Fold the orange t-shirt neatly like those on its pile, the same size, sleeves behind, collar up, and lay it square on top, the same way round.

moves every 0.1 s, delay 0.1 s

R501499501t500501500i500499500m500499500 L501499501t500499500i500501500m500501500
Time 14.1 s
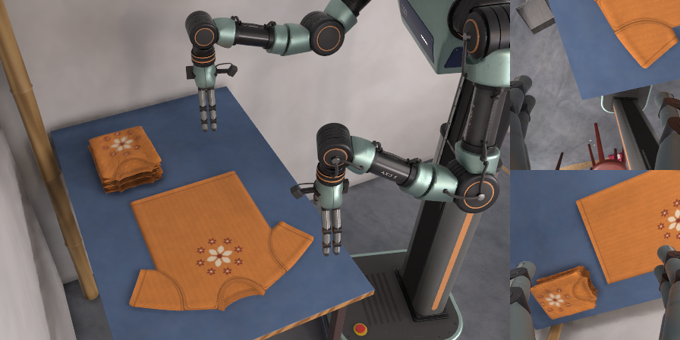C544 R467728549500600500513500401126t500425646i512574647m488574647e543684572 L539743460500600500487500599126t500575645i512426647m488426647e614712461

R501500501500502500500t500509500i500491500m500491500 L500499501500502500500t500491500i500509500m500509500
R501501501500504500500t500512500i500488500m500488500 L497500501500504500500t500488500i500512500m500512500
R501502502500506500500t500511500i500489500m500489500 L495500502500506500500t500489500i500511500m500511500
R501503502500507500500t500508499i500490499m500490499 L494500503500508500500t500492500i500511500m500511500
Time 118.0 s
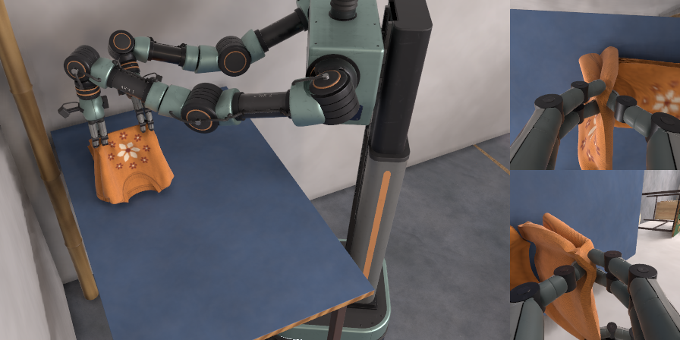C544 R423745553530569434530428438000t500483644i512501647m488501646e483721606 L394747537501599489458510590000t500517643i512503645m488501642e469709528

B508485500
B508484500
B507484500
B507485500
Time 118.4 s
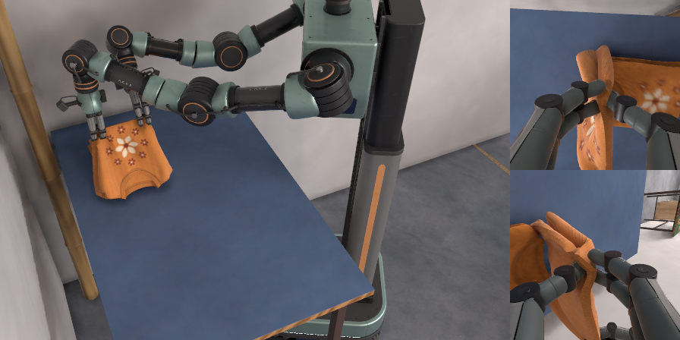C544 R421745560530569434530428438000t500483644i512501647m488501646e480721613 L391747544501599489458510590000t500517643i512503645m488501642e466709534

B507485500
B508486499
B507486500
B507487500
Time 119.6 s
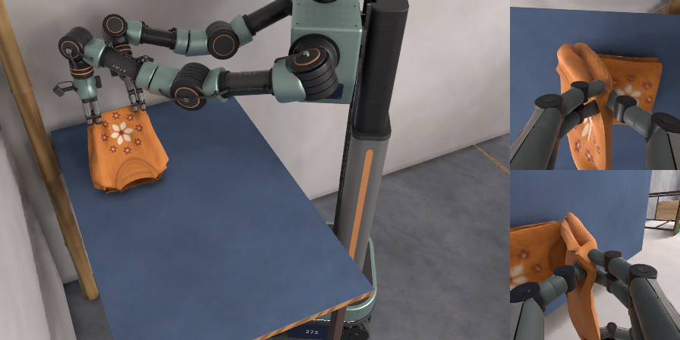C544 R415745575530569434530428438000t500483644i512501647m488501646e475721627 L385747559501599489458510590000t500517643i512503645m488501642e460709549

hold
hold
hold
hold
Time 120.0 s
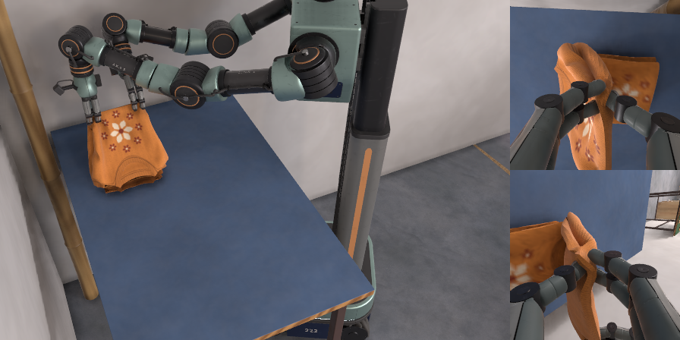C544 R414745576530569434530428438000t500483644i512501647m488501646e474721627 L385747560501599489458510590000t500517643i512503645m488501642e460709549

hold
hold
R502500502 L502500501500498500500
R502502502499501501500 L502502502500496501500
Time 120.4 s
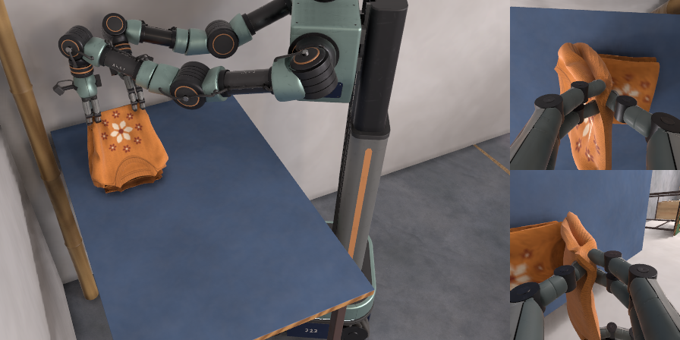C544 R415745576530569434530428438000t500483644i512501647m488501646e474721627 L385747560501599489457510590000t500517643i512503645m488501642e460709549

R502503503 L502503503501494501500
R501504503499502501500 L502503503501494501500
R501504504499502502500 L501503503501493501500
R501505504499502502500 L501504504501493501500
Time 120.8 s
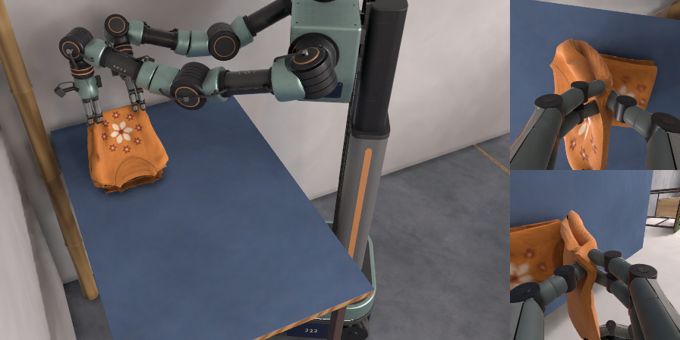C544 R414747577527569433530427438000t500483644i512501647m488501646e476724628 L385749561501600490449509586000t500517643i512503645m488501642e460710549

R501505504500502502500 L501505505502492502500
R501505505500502502500 L501505505502491502500
R501506505499503502500 L501506505502491502500
R500506505499503503500 L501507505502491502500
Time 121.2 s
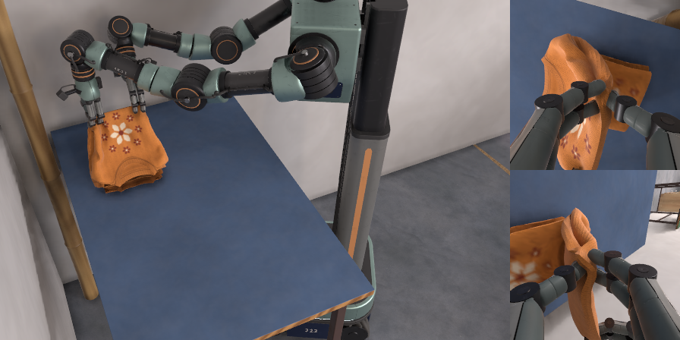C544 R414750579523569431530428437000t500483644i512501647m488501646e478728629 L385751563500600493439505579000t500517643i512503645m488501642e461711550

R500506505499503503500 L501507506502491502500
R500506506500503503500 L501506506502491502500
R501507506500503503500 L500506506502492502500
R500507506500503503500 L500506505502492502500
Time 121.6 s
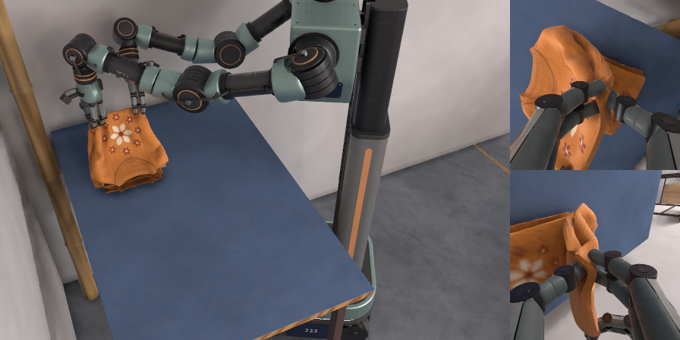C544 R413753581517569430530429437000t500483644i512500647m488501646e480732629 L384754566498600496429501571000t500517643i512503645m488501642e462713550

R500507506499503503500 L500507505503492502500
R499506506499503503500 L500507506503492502500
R500506505500503503500 L500506505503493502500
R499505505500503503500 L500505505502494502500
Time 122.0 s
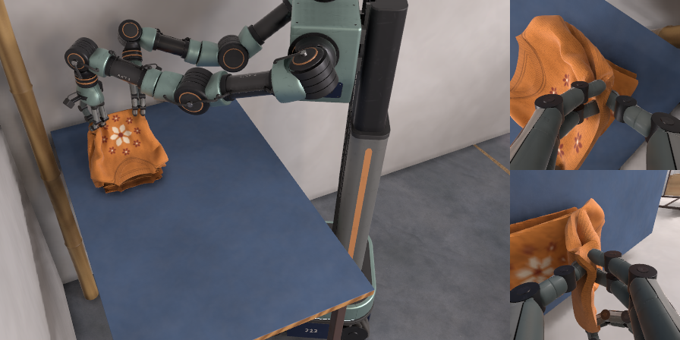C544 R412757584510570429530430436000t500483644i512500647m488501646e483736630 L383758568495600500421496562000t500517643i512503645m488501642e463715550

R500504504500502503500 L500504504502495502500
R500503504500502502500 L500503504502495501500
L501501502
R501500501 L501500500
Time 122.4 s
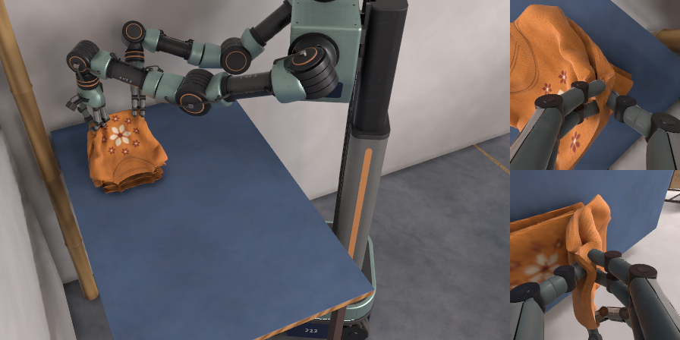C544 R411758585507570429531430435000t500483644i512500647m488501646e484738631 L383759570494600501418494557000t500517643i512503645m488501642e463716551

hold
hold
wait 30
R501501501501500501500 L501500501500501501500
R500503503502499500500 L500502503500503501500
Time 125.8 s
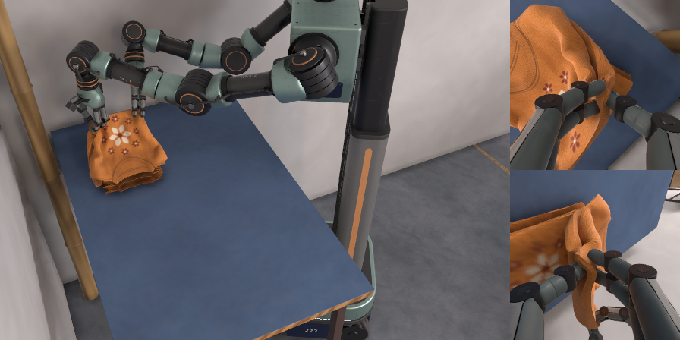C544 R411758585507570429531430435000t500483644i512500647m488501646e484738631 L383760570494600501418494557000t500517643i512503645m488501642e463716551

R499504504503499500500 L500504504501505501500
R498504505504499500500 L499504504501506501500
R499505505504498500500 L499505504501506502500
R499505505504498500500 L499505504501507502500
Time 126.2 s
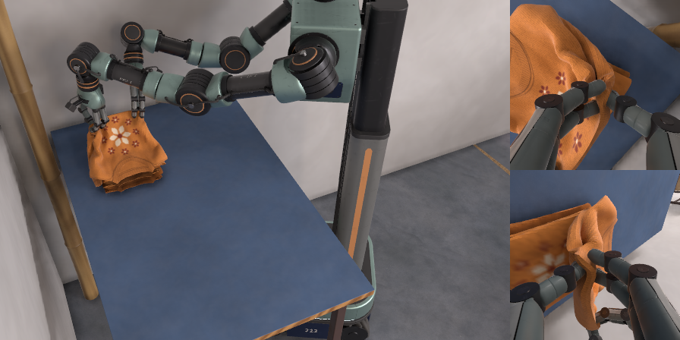C544 R410760587508573432532434432000t500483644i512500647m488501646e483736631 L382762571493600503423493563000t500517643i512503645m488501642e463716551

R499506505505498500500 L499507505502508502500
R498507505506498500500 L498507505502507502500
R498507505506498500500 L499508505501507502500
R498508506506498500500 L499508505501508503500
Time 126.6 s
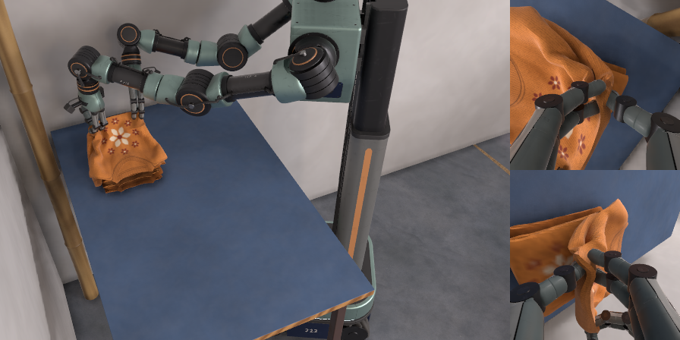C544 R409764589511578439534439428000t500483644i512500647m488501645e481734631 L380766574490599506431489572000t500517643i512503645m488501642e463716551

R499508506506498500500 L499508506502508503500t500476488
R499508505506498500500 L499508506502508503500
R499508505506499500500 L499508505502507502500
R498508505507499500500 L499509505501507502500
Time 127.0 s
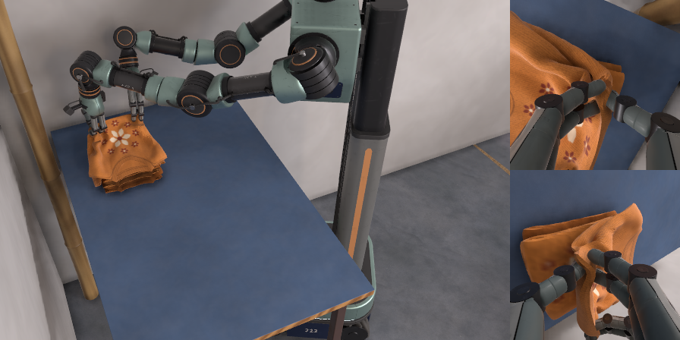C544 R408768591513583445536444425000t500483644i512500647m488501645e479731631 L379769576488599509439485578000t500517643i512503645m488501642e464717551

R498508505507499500500 L498508504501507503500
R499508504506498500500m500480488 L499508505502507503500
R500508504506498500500 L500508504502506502500
R499508504506499500500 L499508504501506502500
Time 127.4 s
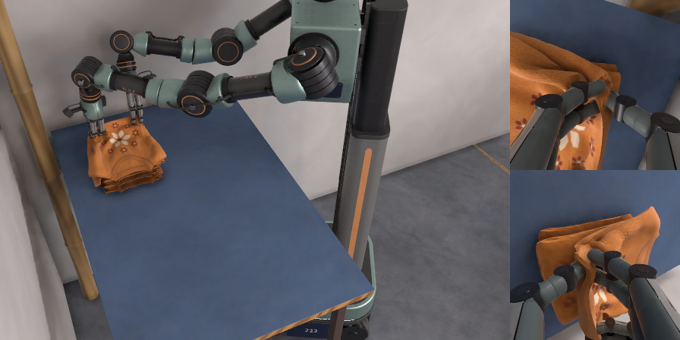C544 R407772593514587453538451421000t500483644i512500647m488501645e478728631 L377773578486598512448482583000t500517643i512503645m488501642e464717551

R499508504506499500500 L499507504501506503500
R499507504506499500500 L500507504501505503500
R500506503505499500500 L501507504501504502500
R501506503505499501500 L501506503501504502500
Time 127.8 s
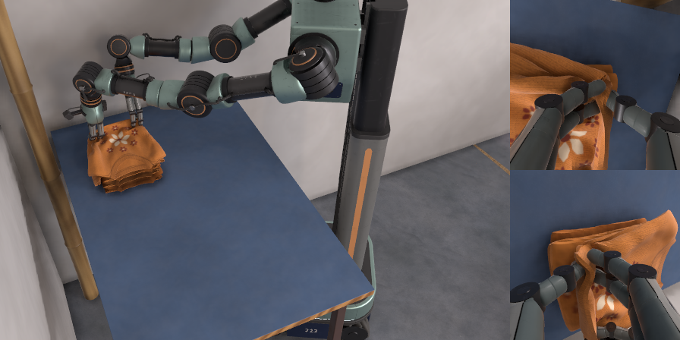C544 R406775595515591461539458418000t500483644i512500646m488501645e476725630 L376777580483598514455479587000t500517643i512503645m488501642e464717551

R501505503504499501500 L501505502501504502500
R500504502503500500500 L501504501501503502500
R501502502502500500500
L502501501
